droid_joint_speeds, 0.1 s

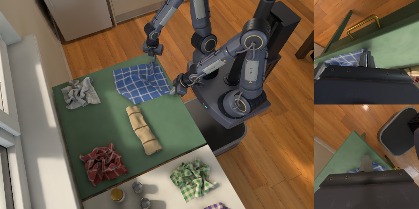R joints -1 7 -20 127 -25 42 -49, 313 -321 816, 0 0 -100, -74 67 0, 0. L joints -81 38 -36 130 13 6 2, 323 -63 822, 39 -27 -88, 57 82 0, 3. Torso joints 404. Base. Camera 651 490 1867, -19 -44 -88, -90 44 -3

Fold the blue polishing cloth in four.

[0.06, -0.21, 0.00, 0.04, 0.20, 0.01, -0.12, 0.89, 0.00, 0.00, 0.00, 0.00, 0.00, 0.00, 0.00, 0.96, 0.000, 0.000, 0.000, 0.00]
